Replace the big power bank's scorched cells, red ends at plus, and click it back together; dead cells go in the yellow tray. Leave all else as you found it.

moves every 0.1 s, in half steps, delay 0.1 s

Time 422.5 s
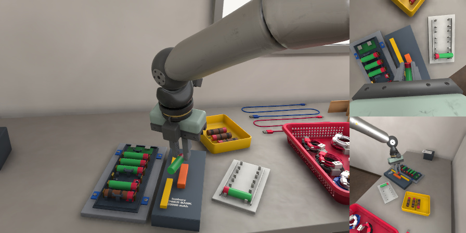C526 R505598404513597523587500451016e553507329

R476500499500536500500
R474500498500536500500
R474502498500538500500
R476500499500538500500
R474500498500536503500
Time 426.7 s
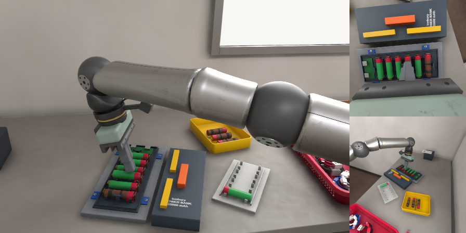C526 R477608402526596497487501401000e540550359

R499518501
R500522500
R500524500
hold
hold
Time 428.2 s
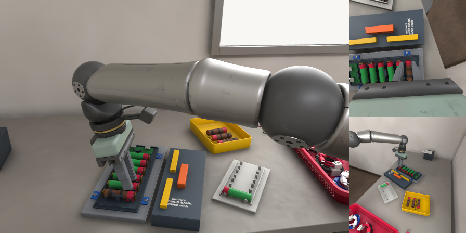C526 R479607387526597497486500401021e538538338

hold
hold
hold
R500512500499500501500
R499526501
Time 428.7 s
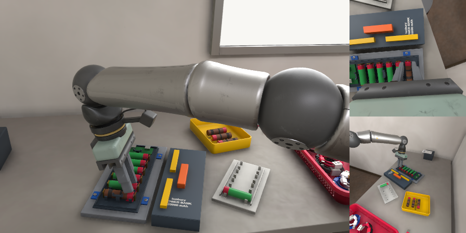C526 R479608386525597496486500401021e538538338

R499528501
R500522500
R501514499
hold
R500504500500500500479
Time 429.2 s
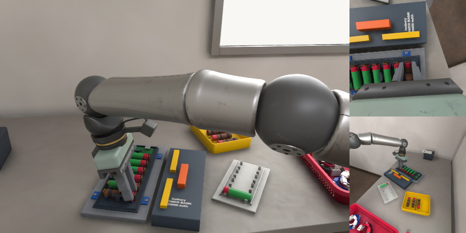C526 R479612387525597496486500401021e537540339

hold
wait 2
R500502500
R500494500
R500486500
R500474500
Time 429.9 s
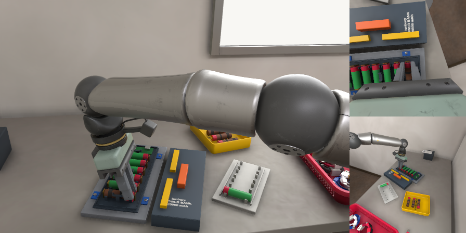C526 R479612386525597496486500401016e537540338

R500472500
R500470500
R500470500
R499482501
hold
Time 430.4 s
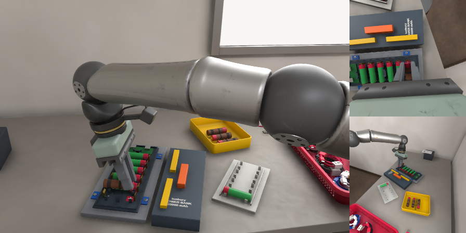C526 R479604386525597496487500401016e538536339

R500500500
hold
R501496501
R506484508
R513470521500498500500
R531470546500492500500
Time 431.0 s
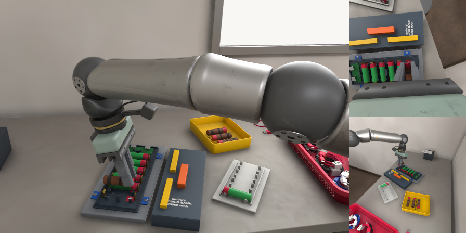C526 R480602388525597496487500401016e539534340

R547478569500488500500
R556490583500488500500
R558496587500488500500
R558500587500486500500
R558500587500486500500
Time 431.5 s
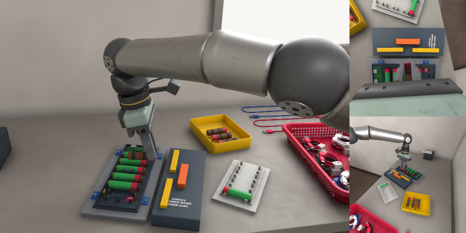C526 R493598408525597499498499400016e543528348

R558500587501486499500
R559500589501488499500
R559500589500488500500e514504541
R558500587501486501500e513504542
R556500586500486500500
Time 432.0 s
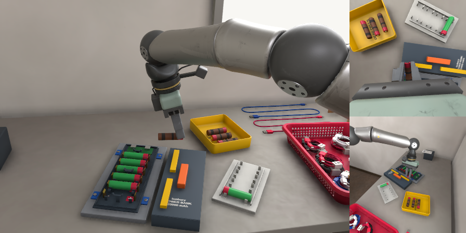C526 R510598433525597502510499401016e547528360

R558498587500486500500
R559500589501486499500
R559500586503486500500
R558500587501488501500
R558502587500488500500
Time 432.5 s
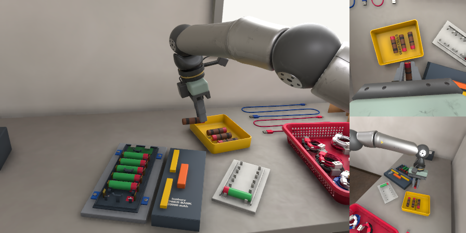C526 R524598455525597506523500403016e552530372

R556512586500486500500
R552528579500488500500
R538552558500492500500
R521572533500494500500
R507564513
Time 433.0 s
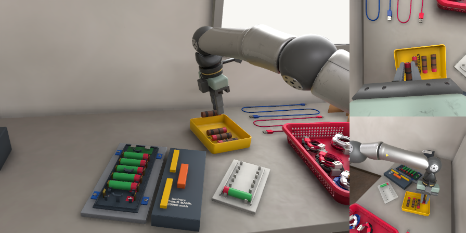C526 R539607477525597508533499406016e561541390

R504544504
R500524500
R499512499500500500510
R499504499500500500506
hold
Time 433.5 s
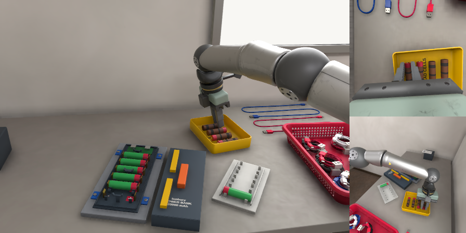C526 R540615478525597509534500406026e561544391

R500500500
hold
hold
R500480500
R500456494500502500500
R502436474500506500500
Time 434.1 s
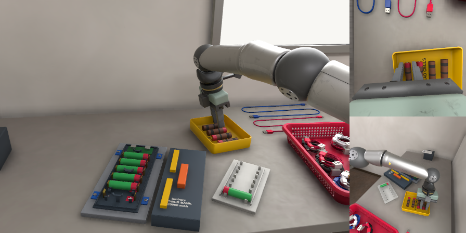C526 R540614478525597509534500406022e561543391

R503432450500512500504
R503450421500520500500e469430422
R506476401500526500500
R505490392500528500500
R508496392500530500500
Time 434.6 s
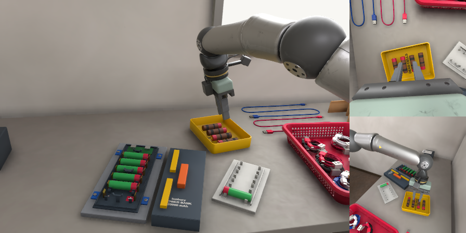C526 R541600458525597505518500402026e554523370

R507500391499530499500
R505500389499528499500
R504500391500528500500
R504500391500528500500
R505500392499528499500
